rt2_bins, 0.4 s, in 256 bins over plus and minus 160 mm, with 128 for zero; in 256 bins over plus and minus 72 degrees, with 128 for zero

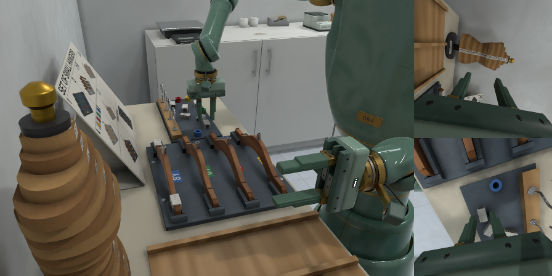R 301 -436 39, 0 0 -100, 91 -41 -1, 30. L 540 78 189, 93 -36 0, 0 0 100, 52. Base. Camera 869 322 487, -53 -70 -49, -80 60 0

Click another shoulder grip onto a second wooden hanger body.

0 127 128 115 128 128 128 186 128 128 128 128 128 128 134 128 128 128
